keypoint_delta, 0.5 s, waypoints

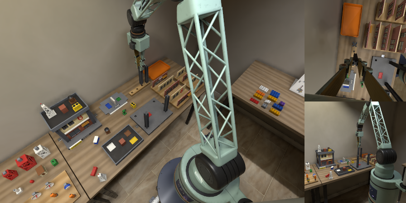R -82 711 841, 0 100 0, 70 0 -71, 21. Base. Camera 930, 1 80 60, 100 -1 0

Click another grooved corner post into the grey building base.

R478484307515500485486499514 B500500500
